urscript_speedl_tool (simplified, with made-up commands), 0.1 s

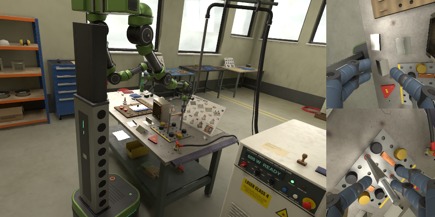R 248 655 1683, -3 96 -29, -11 -29 -95, 34, tips 0 -23 145, 12 33 147, -12 23 147. L -96 524 1789, -27 96 -11, 89 29 35, 30, tips 0 24 146, 12 -23 147, -12 -23 147. Base. Camera 1617, 4 36 93, 100 -10 0

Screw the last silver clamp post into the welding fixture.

right: speedl(in_tool([0.000, 0.000, 0.000, 0.00, 0.00, 0.00]), a=5)
right: rq_move(194)
right: set_thumb([0.000, 0.000, 0.000])
right: set_index([0.000, -0.015, -0.005])
right: set_middle([0.000, 0.000, 0.000])
left: speedl(in_tool([0.000, 0.000, 0.000, 0.00, 0.00, 0.00]), a=5)
left: rq_move(194)
left: set_thumb([0.000, 0.000, 0.000])
left: set_index([0.000, 0.000, 0.000])
left: set_middle([0.000, 0.000, 0.000])
set_base([0.000, 0.000, 0.00])
